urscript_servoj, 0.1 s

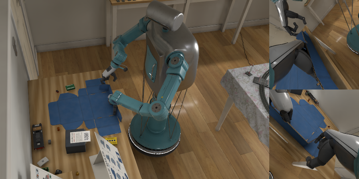R joints 48 21 -66 119 18 -100 65, 414 -43 64, -9 -1 -100, 99 10 -9, 40, tips 15 9 117, 15 85 118, 6 43 74. L joints 61 48 -78 102 85 -48 -46, 437 142 12, 10 2 -99, -3 100 1, 73, tips 15 13 122, 15 -108 123, 6 -44 74. Torso joints 300. Base. Camera 744 1349 1453, -25 -66 -71, -96 29 7
servoj([0.8317, 0.3659, -1.1455, 2.0823, 0.3110, -1.7528, 1.1414]) # right
rq_move(148) # right
set_thumb([0.015, 0.009, 0.117]) # right
set_index([0.015, 0.085, 0.118]) # right
set_middle([0.006, 0.043, 0.074]) # right
servoj([1.0702, 0.8397, -1.3689, 1.7757, 1.4768, -0.8381, -0.8070]) # left
rq_move(60) # left
set_thumb([0.015, 0.013, 0.122]) # left
set_index([0.015, -0.108, 0.123]) # left
set_middle([0.006, -0.044, 0.074]) # left
set_torso([0.300])
set_base([0.000, 0.000, 0.0000])

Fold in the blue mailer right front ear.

servoj([0.8551, 0.2798, -1.1581, 2.0006, 0.2953, -1.7572, 1.1407]) # right
rq_move(146) # right
set_thumb([0.015, 0.008, 0.117]) # right
set_index([0.015, 0.086, 0.118]) # right
servoj([1.0519, 0.8245, -1.3799, 1.7443, 1.4743, -0.8235, -0.8266]) # left
rq_move(70) # left
set_thumb([0.015, 0.007, 0.123]) # left
set_index([0.016, -0.113, 0.119]) # left
set_torso([0.299])
